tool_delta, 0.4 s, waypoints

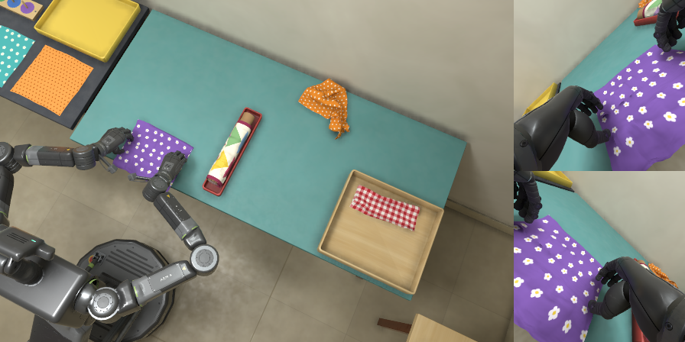R -318 1590 482, 5 98 19, 28 -20 94, 42, tips 15 18 124, 21 75 125, 4 75 125, -13 76 122, -28 78 110. L -514 1589 569, 11 98 17, -53 20 -82, 42, tips 15 -18 124, 21 -75 125, 4 -75 125, -13 -76 122, -28 -78 109. Base. Camera 1626, 1 96 28, 100 -1 0

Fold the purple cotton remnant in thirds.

R511428484470500500499t500500500i500500500m500500500r500500500l500499500 L511568484529500500501t500500500i500500500m500500500r500500500l500500500
